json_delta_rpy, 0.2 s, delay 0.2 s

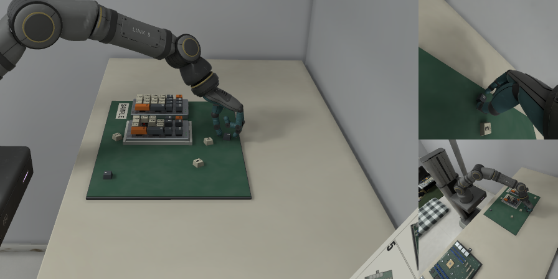R 628 183 25, 0 0 -100, 97 -25 0, 13, tips 12 21 105, 12 58 105, 6 36 62. Base. Camera 520 -911 607, 5 87 -48, 100 -4 3

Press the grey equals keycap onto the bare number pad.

{"arm": {"grip": 0.10, "thumb": {"thumb_x": 0.0, "thumb_y": 5.9, "thumb_z": 0.0}, "index": {"index_x": 0.1, "index_y": -4.8, "index_z": 0.1}}}
